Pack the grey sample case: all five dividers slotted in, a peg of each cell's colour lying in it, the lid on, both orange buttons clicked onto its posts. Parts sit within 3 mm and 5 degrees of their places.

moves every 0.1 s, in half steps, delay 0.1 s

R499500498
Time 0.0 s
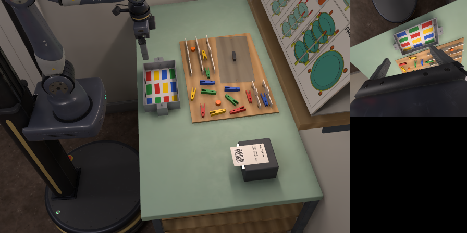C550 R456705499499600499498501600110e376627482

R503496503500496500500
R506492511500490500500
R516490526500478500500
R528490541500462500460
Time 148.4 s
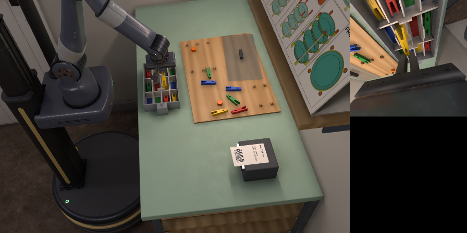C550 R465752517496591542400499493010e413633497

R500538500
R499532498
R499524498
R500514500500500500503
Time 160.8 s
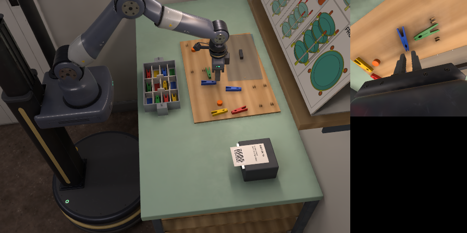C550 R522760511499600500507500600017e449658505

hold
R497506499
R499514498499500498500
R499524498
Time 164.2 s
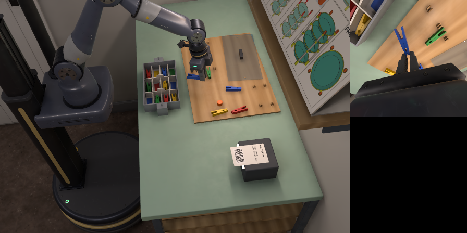C550 R504754504510599496540500592009e432643502

R417490465491548488500
R417490465492548490500
R417492465490548491500
R417492465488548491500
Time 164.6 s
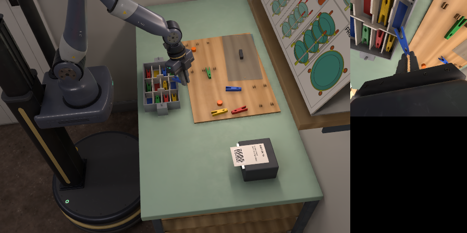C550 R487752497516598485570499571009e417634502

R415492465488548491500
R415492465487548494500
R415492465488548496500
R417494466486546497500
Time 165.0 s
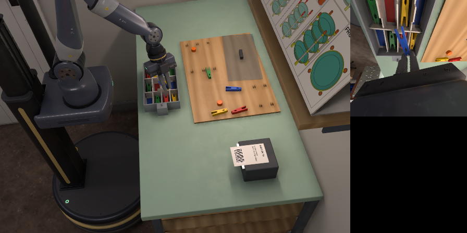C550 R468750489515595471591499542009e405630502

R422496469486542497500
R442500476491532499500
R465502487496518500500
R485502493496510501500
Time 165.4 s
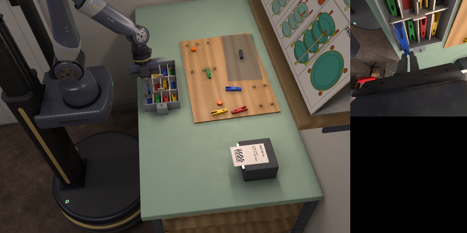C550 R452749483507591459599499514009e397628501

R495502498498504501500
hold
hold
hold
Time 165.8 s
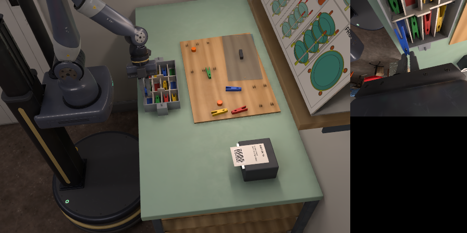C550 R450750482505590458600499509009e397628501

hold
hold
R502500499
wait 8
R499508498
R501516497501498502500
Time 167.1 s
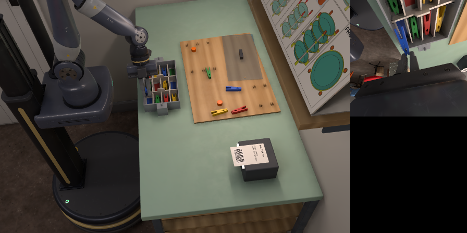C550 R451750482505590458600499509009e398628501

R501528497
R502538499
R501538497
R499532498
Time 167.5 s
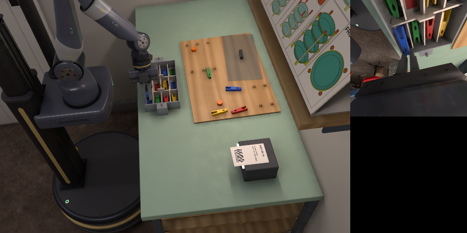C550 R451757482504591458599500510009e405630502

R500522500500500500500
R500514500500500500503
R500508500
hold
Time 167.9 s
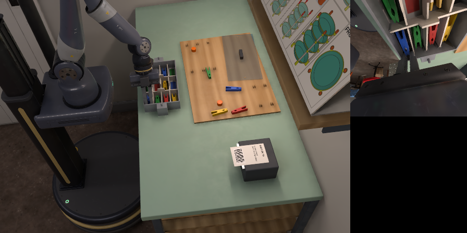C550 R451761482504591458599500510012e411632503

hold
hold
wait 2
R499484498
R501464497500502500500
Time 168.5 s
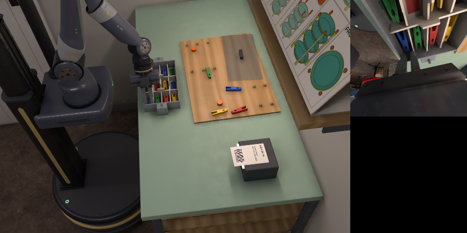C550 R451761482504591458599500510012e411632503

R509438497503508501500
R519422495504516500512
R537432491508526499500
R551452488511536500500
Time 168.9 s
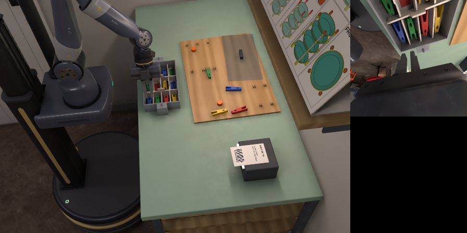C550 R453749481502591459600500504014e400629501

R558472485513540500500
R558484485512542498500
R558490485512542498500
R561494486513542495500
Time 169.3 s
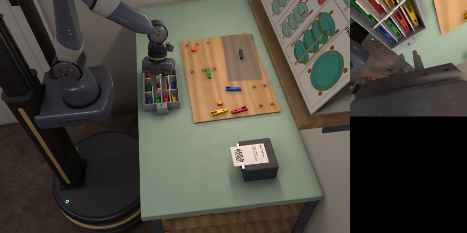C550 R465742478492595468597500475024e406630499

R561496486512540493500
R561498486511540494500
R561500486511542494500
R561502486510540492500
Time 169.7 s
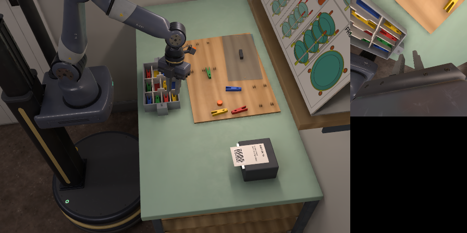C550 R479741475487597481584500446024e418635495

R560502484509540490500
R563502485509542490500
R563506485507542489500
R563512485507540489500
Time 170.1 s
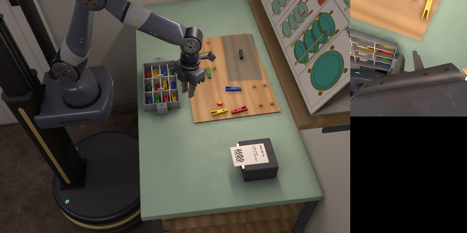C550 R493742472489599492563501422024e427640491

R562522484506540487500
R560534484506540487500
R551556488505534490500
R541572489503526490500
